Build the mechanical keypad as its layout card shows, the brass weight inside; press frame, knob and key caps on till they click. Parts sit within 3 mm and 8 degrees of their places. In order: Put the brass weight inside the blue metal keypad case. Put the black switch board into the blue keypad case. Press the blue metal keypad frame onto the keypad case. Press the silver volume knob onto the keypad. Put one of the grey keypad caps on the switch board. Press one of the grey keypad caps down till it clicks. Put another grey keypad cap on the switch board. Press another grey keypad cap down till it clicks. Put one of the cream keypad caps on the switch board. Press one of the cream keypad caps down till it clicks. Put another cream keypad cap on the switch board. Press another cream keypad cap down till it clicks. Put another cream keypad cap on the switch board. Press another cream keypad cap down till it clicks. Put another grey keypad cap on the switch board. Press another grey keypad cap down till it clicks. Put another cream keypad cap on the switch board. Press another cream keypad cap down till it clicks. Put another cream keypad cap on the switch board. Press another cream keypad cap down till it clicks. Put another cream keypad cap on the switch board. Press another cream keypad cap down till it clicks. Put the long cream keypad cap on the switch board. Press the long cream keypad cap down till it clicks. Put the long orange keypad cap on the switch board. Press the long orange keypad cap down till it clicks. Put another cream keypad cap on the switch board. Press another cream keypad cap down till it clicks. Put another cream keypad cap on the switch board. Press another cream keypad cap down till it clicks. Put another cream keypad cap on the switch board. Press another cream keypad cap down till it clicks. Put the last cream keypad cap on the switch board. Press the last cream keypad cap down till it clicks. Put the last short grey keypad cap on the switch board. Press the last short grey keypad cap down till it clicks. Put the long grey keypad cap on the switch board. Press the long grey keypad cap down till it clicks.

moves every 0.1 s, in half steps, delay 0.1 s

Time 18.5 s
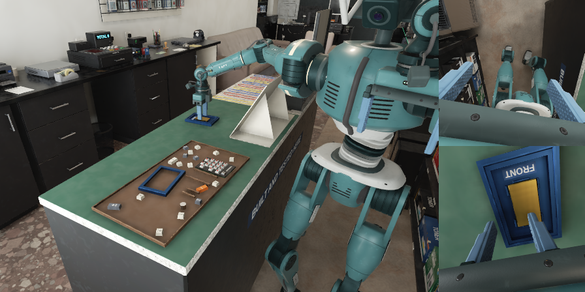C529 R480641578500600501539500592052e548557565 L583565373499600500428499569110e650522340

R520486363500504500500e510478501
R521488361500504500500e501486498
R521490361498506499500e486490497
R520492363499506497500e472496495
R518490363498506499500e462496494
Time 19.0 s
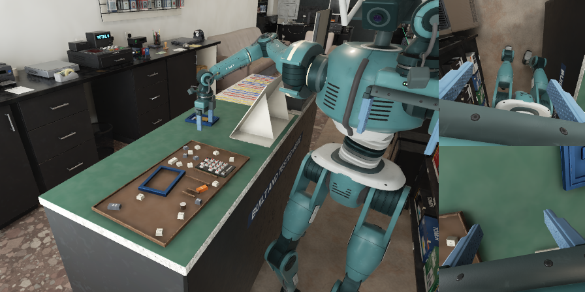C529 R485637543500600501544499590092e550552565 L583565373500600500428500569110e650522340

R520496363498506499500e451506490
R520492363498506499500e436512483
R520494363500506500500e422516476
R519494361e409518468
R518496369498504499500
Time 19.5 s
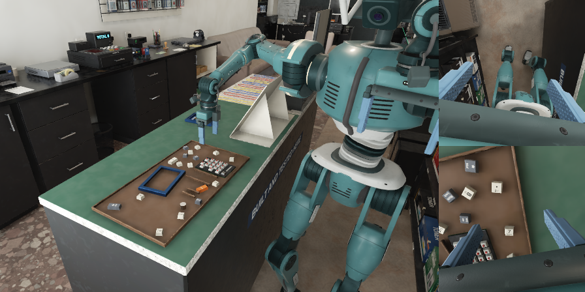C529 R491635507500600500548500588092e536553561 L583565373499600500428499569110e650522340

R516498381498506499500
R512502407
R509508440
R505510472500502500500
R501506490
